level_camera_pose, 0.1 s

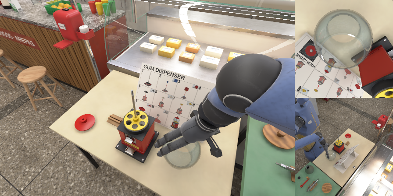R 135 503 250, -6 98 19, -96 0 -29, 152, tips 0 -110 165, 15 111 165, -15 111 165. Base. Camera 709, -2 74 68, 100 2 0
R534626312494598519404500471152t500500500i500500500m500500500 B500500500

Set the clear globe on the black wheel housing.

R533633314494598520404500471152t500505504i500491506m500492505
